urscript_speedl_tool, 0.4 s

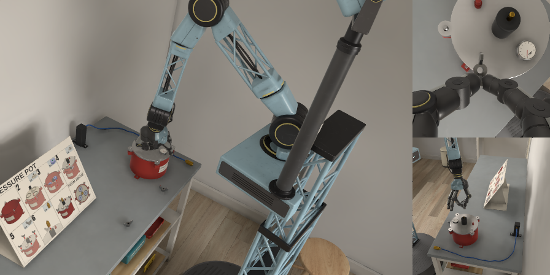R 13 1151 1455, -5 92 40, 96 -6 26, 0, tips 0 -13 175, 30 95 176, 0 9 177, -30 94 176. Camera 1355, 13 58 80, 97 -23 0

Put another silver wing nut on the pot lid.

speedl(in_tool([-0.083, 0.048, 0.038, -0.12, -0.03, 0.27]), a=5)
rq_move(255)
set_thumb([0.000, 0.000, 0.000])
set_index([0.000, 0.000, 0.000])
set_middle([0.000, 0.000, 0.000])
set_ring([0.000, 0.000, 0.000])
